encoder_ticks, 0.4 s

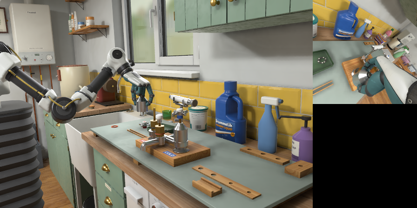R joints 34 26 96 -8 -108 48, 496 -468 222, 0 0 -100, 46 -89 0, 44, tips 15 16 124, 24 74 125, 6 75 125, -10 42 56, -22 42 51. Torso joints 455. Base. Camera -172 -1388 416, 62 76 -18, 77 -64 -4
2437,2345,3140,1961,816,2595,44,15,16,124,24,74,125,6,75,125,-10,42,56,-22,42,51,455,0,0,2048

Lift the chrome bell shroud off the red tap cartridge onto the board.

2349,2180,3206,1798,831,2603,29,16,34,121,23,65,124,6,65,123,-11,42,56,-21,41,52,455,0,0,2048
